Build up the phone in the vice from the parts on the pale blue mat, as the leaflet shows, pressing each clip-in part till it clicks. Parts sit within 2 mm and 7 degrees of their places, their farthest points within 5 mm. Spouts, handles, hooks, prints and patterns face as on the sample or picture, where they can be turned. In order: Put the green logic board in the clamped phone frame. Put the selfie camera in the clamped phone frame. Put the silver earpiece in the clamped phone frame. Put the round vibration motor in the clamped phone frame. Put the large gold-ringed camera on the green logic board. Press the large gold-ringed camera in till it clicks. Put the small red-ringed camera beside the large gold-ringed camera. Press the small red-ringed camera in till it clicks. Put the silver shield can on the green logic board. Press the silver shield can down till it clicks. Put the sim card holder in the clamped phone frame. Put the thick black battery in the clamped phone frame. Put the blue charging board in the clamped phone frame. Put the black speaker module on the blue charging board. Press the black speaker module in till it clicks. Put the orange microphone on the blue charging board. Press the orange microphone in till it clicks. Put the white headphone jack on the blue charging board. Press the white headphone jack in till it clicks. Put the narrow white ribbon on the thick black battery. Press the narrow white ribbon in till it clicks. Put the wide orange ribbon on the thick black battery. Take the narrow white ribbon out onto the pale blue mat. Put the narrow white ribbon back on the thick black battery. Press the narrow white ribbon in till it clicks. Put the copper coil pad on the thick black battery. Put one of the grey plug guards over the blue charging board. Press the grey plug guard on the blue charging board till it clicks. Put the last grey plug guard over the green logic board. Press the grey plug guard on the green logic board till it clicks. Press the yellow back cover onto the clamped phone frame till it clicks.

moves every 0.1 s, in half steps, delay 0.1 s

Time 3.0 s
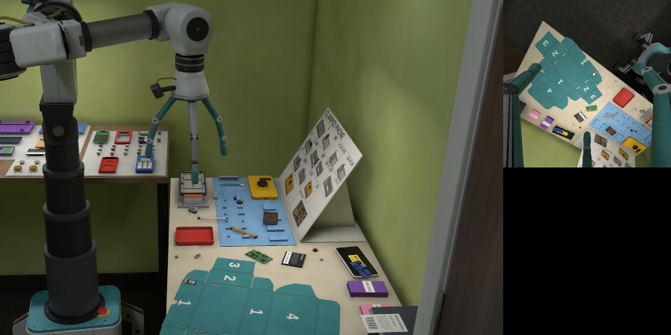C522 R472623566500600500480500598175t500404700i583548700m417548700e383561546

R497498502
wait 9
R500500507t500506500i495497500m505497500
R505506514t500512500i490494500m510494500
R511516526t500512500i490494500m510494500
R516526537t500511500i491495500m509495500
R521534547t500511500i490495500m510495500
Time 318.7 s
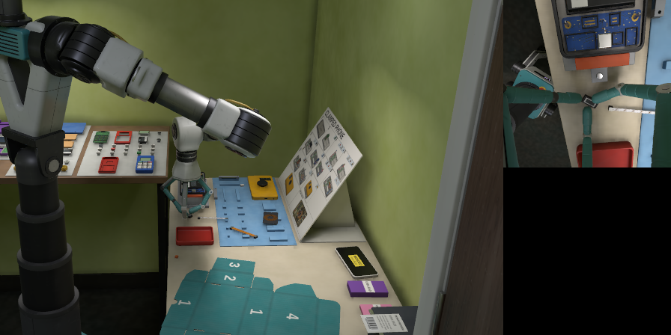C522 R462715668500600500587500450021t500482666i514508666m486508666e500614593

hold
hold
R498496502t500502501i498498500m502499500
R496494501t500504501i496497500m504498500
Rt500504500m504498500
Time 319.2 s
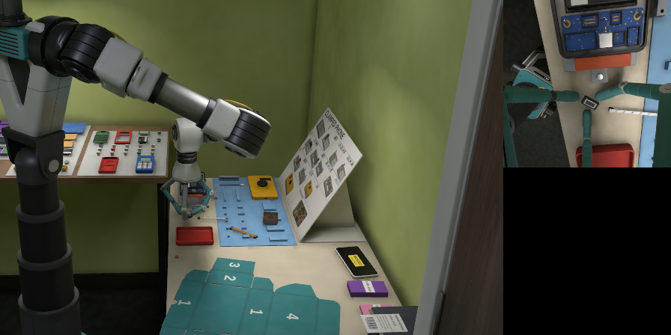C522 R462716668500600500587500450025t500481667i516509667m483510667e500615593

Rt500505500i496498500m504497500
R498496500t500505500i496498500m504497500
Rt500505500i496498500m504498500
Rt500505500i499500500m501500500
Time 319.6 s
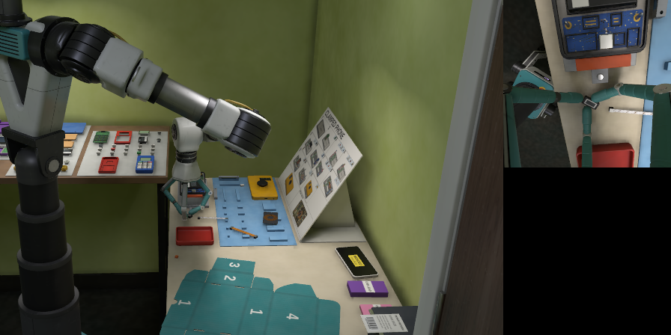C522 R461715668500600500587500450013t500488668i512506668m488506668e500614593

Rt500501498i498499498m503499498
Rt500502498i495497497m505497497
hold
Ri495498498m505498498
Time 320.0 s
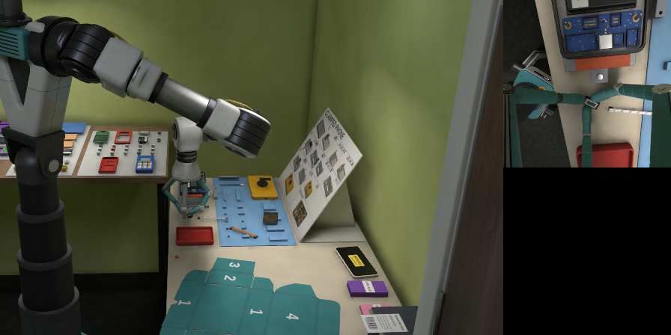C522 R461715668500600500587500450011t500490666i512506667m488506667e500614593

Ri495499498m505499498
hold
Rt500501500
hold
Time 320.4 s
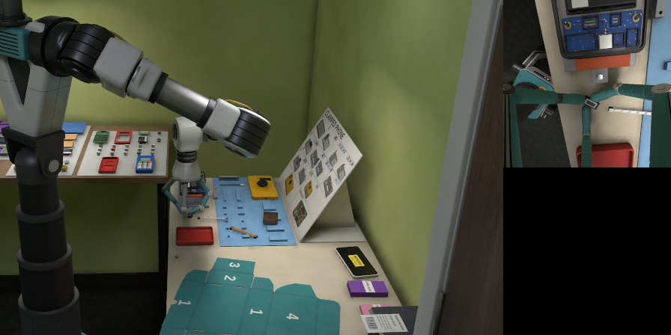C522 R461715668500600500587500450011t500490666i512506668m488506668e500614593

hold
R498490500
R498480500500498500500m505500497
R498464502500490500500
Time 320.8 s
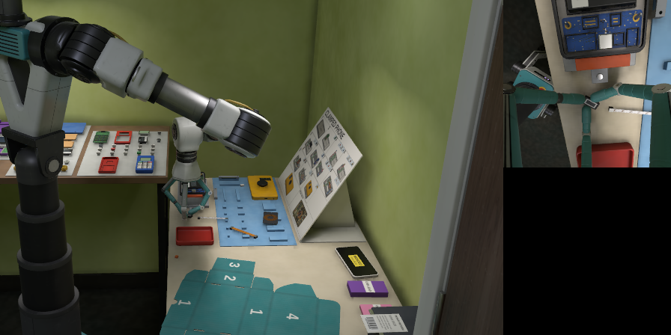C522 R461714668500600500587500450011t500490667i512506668m488506668e501614593

R497452508500478500500i495500497
R495446521500468500500m505499498
R491448535500462500500
R491454547498460498500t500499500
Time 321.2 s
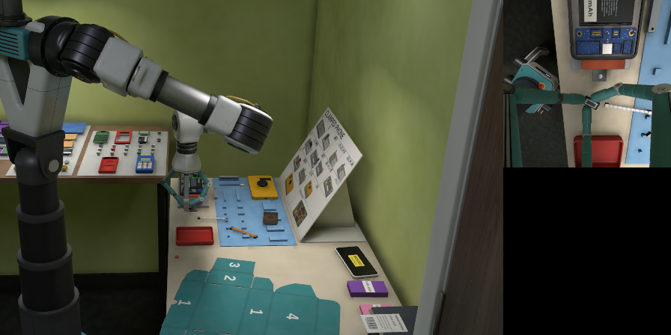C522 R461706671500600501593501463012t500490667i512506667m488506667e502611595

R490462555498458500500i494499498
R489468559498458500500
R487474561500458500500t500502499i496498498m504498498
R488492555502460498500
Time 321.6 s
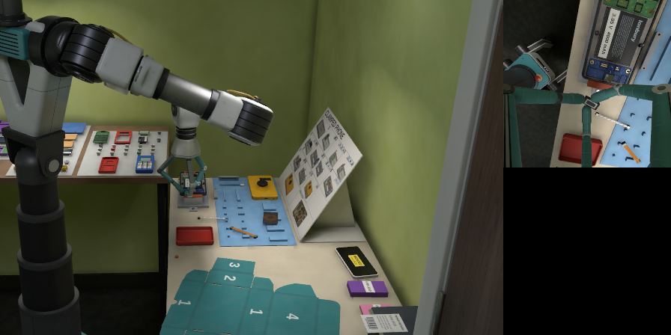C522 R460700680500600500599500488012t500489667i512506667m488506667e502610606

R489510547502462498500
R494520529500474500500
R496520514500488500500
R498514502
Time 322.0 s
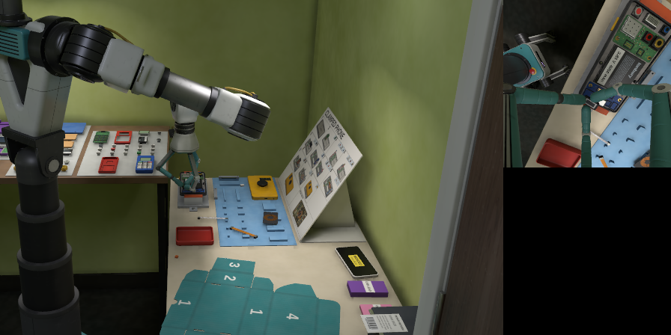C522 R459702688500600500600500509010t500491666i512506667m488505667e500612612

hold
R498500500
hold
hold
hold
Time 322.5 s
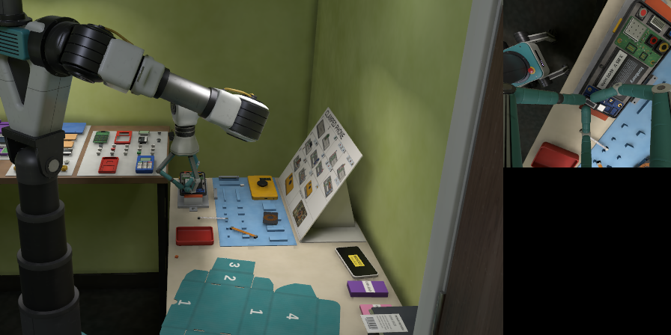C522 R459703688500600500600500509010t500491666i512505667m488505667e500612612

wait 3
R496498499500496500500
R496500499500494500500
R496500499500492500500
R498500500500492498500
R498500500
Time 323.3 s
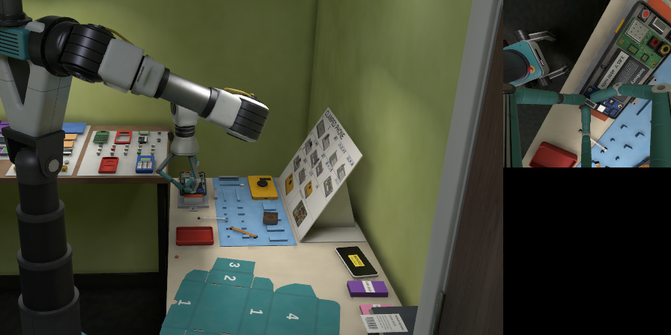C522 R458704688500600500599500512010t500491666i512505667m488505667e500612612

hold
hold
R496500499
R496502499
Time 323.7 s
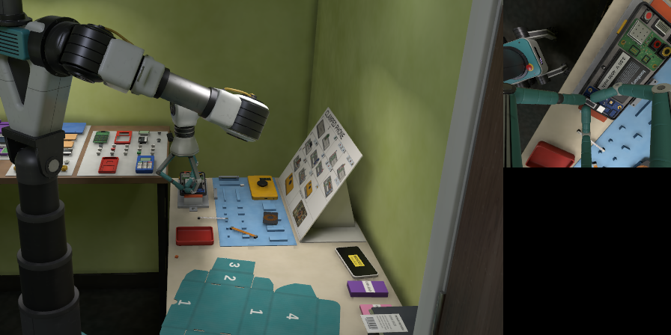C522 R459704688501600500599499514010t500491666i512505667m488505667e500612612

R496504499
R498504500
hold
R498502498
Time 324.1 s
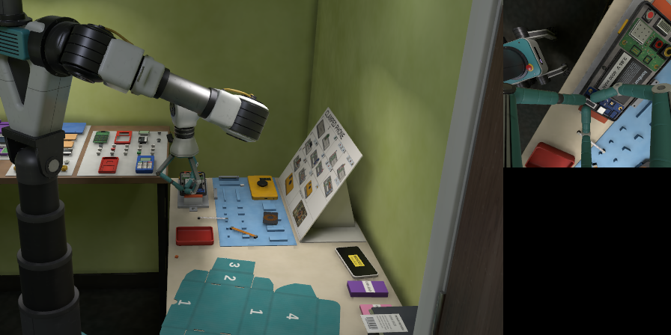C522 R458705688501600500599499514010t500491666i512506667m488505667e500612612

hold
hold
R498498500t500499500
R498496500t500496501i499501499m501501499
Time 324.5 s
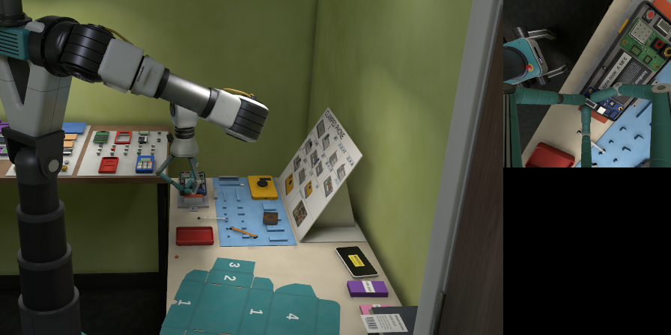C522 R458705688501600500599499514010t500491665i512505667m488505667e500612612

Rt500493502i502503500m498503500
Rt500493502i503503501m497504501
R498492500i503502501m497503501
R498488500
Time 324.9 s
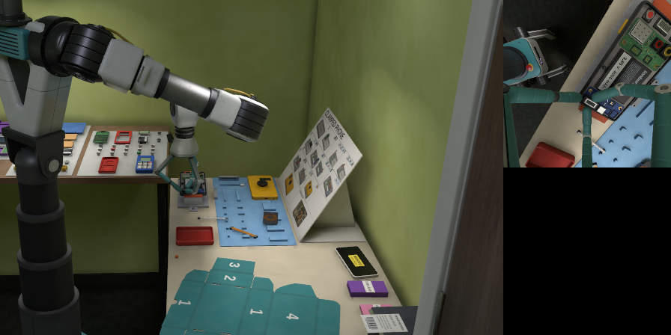C522 R459704688501600500599499514020t500483667i514508667m486508668e500612612

R496484499
R496484499
hold
hold
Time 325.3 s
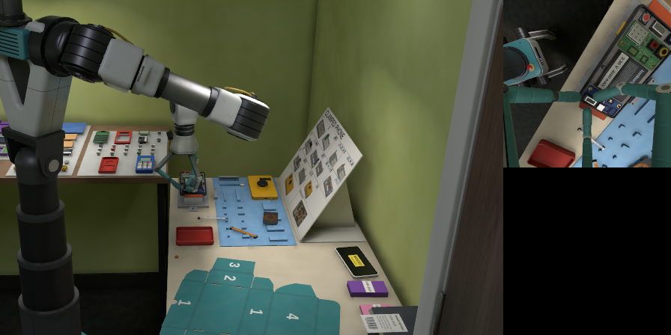C522 R458702688501600500599499514021t500483668i515509668m485509668e500611612

hold
R502498498t500503500i498499500m503498500
R504498499t500505500i496497500m504497500
R506498499t500505500i496497500m504497500
R506498501t500505500i496498500m505497500
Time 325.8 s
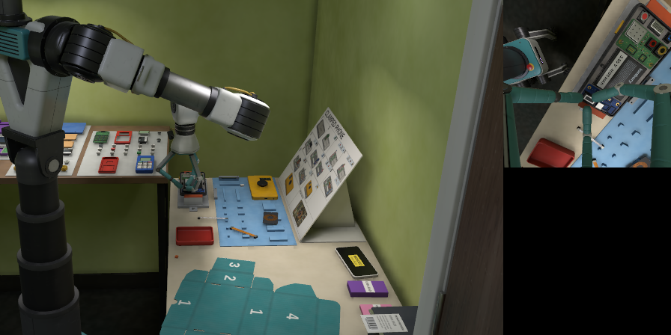C522 R459702688501600500599499514012t500488668i511506668m489506668e501611612

Rt500505500i495498500m505498500
R500500500t500505500i495498500m505498500
R498508500t500505500i496497500m505497500
R498516500t500505500i496497500m504497500
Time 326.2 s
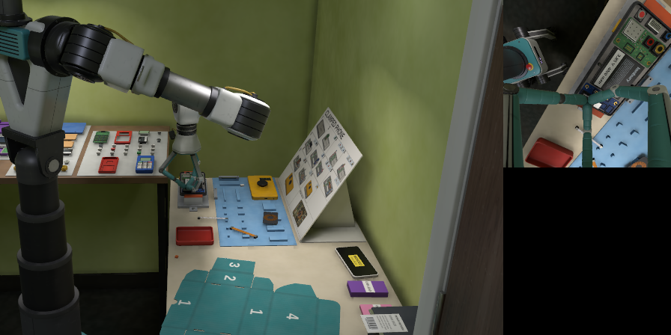C522 R460703688501600500599499514000t500494668i506504668m495504668e501611612

R498522500t500503498i497498498m503498498
R498524500t500503498i496498497m504497497
R498528500t500511493i486491490m514491490
R500528500t500520486i476486481m524486481
